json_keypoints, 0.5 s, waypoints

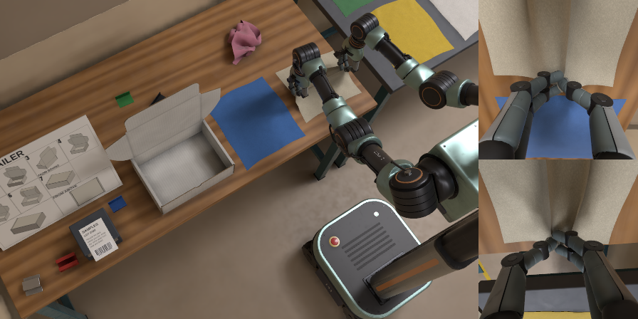R 615 -109 844, 0 4 -100, 100 -3 0, 0, tips 0 -11 144, 12 0 146, -12 2 145. L 623 104 845, 0 -4 -100, -100 3 0, 0, tips 0 8 144, 12 -1 145, -12 -2 145. Base. Camera 8 862 2476, 28 -25 -93, -54 -84 6
{"right": {"points": [615.3, -113.7, 964.2, 605.3, -108.9, 844.3, 625.3, -109.5, 844.3], "thumb": [0.0, -10.5, 144.4], "index": [11.5, 0.0, 146.2], "middle": [-11.5, 1.8, 145.0]}, "left": {"points": [622.4, 108.9, 965.4, 612.6, 104.5, 845.5, 632.5, 103.8, 845.5], "thumb": [0.0, 7.9, 144.3], "index": [11.5, -0.7, 144.9], "middle": [-11.5, -1.8, 145.4]}, "base": [0.0, 0.0, 0.000]}

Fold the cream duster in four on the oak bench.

{"right": {"points": [626.3, -119.4, 1011.4, 616.0, -108.9, 891.9, 636.0, -109.6, 891.8], "thumb": [0.0, 16.2, 128.4], "index": [11.5, -22.5, 132.8], "middle": [-11.5, -17.4, 134.1]}, "left": {"points": [631.8, 114.9, 1011.8, 621.3, 104.5, 892.3, 641.3, 103.9, 892.3], "thumb": [0.0, -17.9, 127.9], "index": [11.5, 18.6, 133.9], "middle": [-11.5, 17.6, 134.0]}, "base": [-0.1, 0.2, 0.000]}
